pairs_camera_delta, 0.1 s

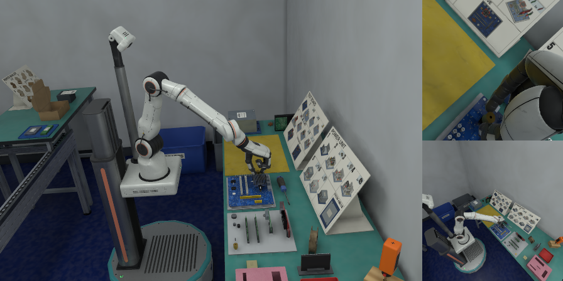R 230 149 1840, 9 89 45, 96 -19 19, 7, tips 20 46 177, 24 87 178, 9 62 105, -14 58 91, -31 57 82. Base. Camera 1048, -9 -88 -46

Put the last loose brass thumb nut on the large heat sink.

position x=-1 y=-11 z=-6 grip=+7 thumb thumb_x=+2 thumb_y=-5 thumb_z=+0 index index_x=-2 index_y=+5 index_z=+0 middle middle_x=+0 middle_y=+0 middle_z=+1 ring ring_x=+0 ring_y=-1 ring_z=+2 little little_x=+1 little_y=-1 little_z=+2 | base forward=+0 left=+0 turn_left=+0.0
